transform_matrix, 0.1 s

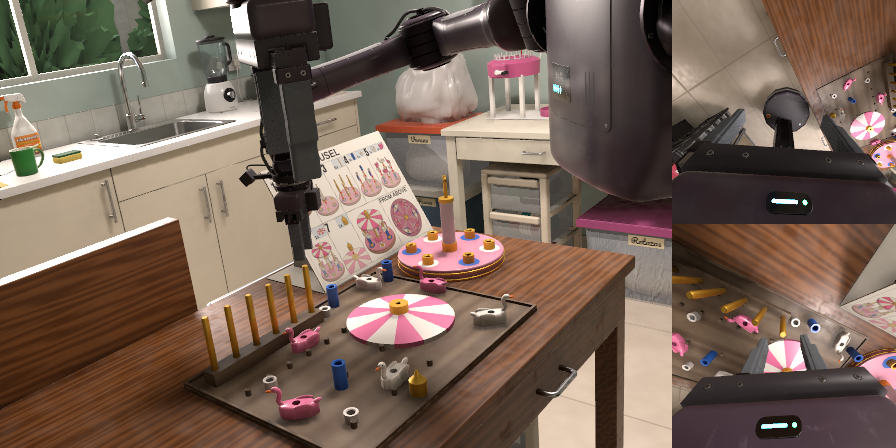R 473 -468 165, -1 0 -100, -25 -97 0, 46. L 445 160 478, 0 0 -100, 21 -98 0, 110. Base. Camera 424 702 586, -1 -95 -31, -99 6 -13
right matrix: 0.967 -0.254 -0.007 0.473 -0.254 -0.967 -0.003 -0.468 -0.006 0.005 -1.000 0.165; gripper: 0.046
left matrix: 0.978 0.209 -0.003 0.445 0.209 -0.978 0.003 0.160 -0.002 -0.004 -1.000 0.478; gripper: 0.110
base: 0.000 0.000 0.000

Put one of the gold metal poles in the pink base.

right matrix: 0.969 -0.245 0.000 0.476 -0.245 -0.969 0.001 -0.467 0.000 -0.001 -1.000 0.155
left matrix: 0.978 0.208 -0.003 0.444 0.208 -0.978 0.003 0.159 -0.002 -0.004 -1.000 0.478
